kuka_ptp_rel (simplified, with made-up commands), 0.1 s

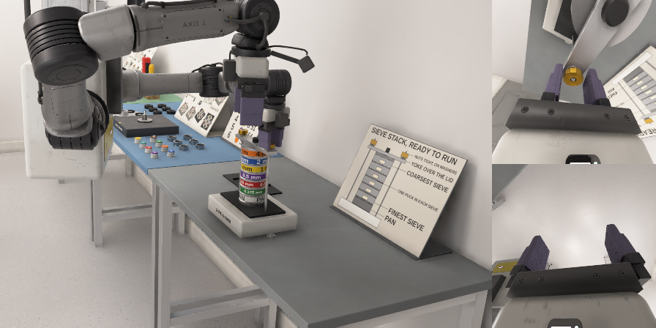R joints -1 122 17 101 125 -97 18, 386 -470 483, 0 0 -100, 0 -100 0, 94. L joints 89 28 -80 97 90 -100 -165, 531 94 270, 0 0 -100, 80 59 0, 36. Torso joints 352. Base. Camera 245 -1536 721, 13 95 -30, 99 -12 5

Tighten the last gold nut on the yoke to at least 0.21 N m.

L: GRIP(42.0)
